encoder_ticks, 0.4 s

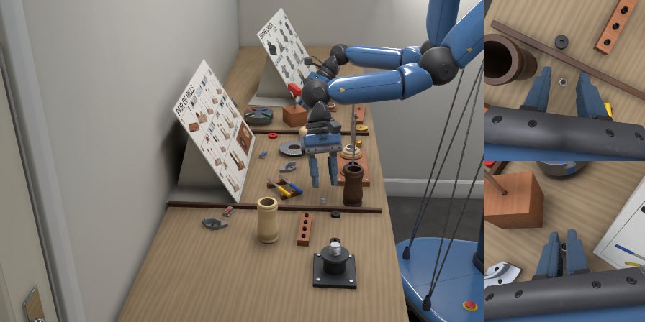R joints 38 -5 95 38 -64 119, 488 -379 845, 69 17 -71, 24 -97 0, 12. L joints -9 37 50 -27 -89 -87, 648 230 884, 5 45 -89, 99 -11 0, 37. Torso joints 739. Base. Camera 1161 1468 1614, -21 -87 -45, -97 25 -4
2484,1993,3130,2484,1316,3399,12,1948,2469,2619,1741,1040,1063,37,739,0,0,2048

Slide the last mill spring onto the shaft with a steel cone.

2430,1959,3268,2451,1241,3479,6,1948,2469,2620,1741,1040,1062,37,739,0,0,2048
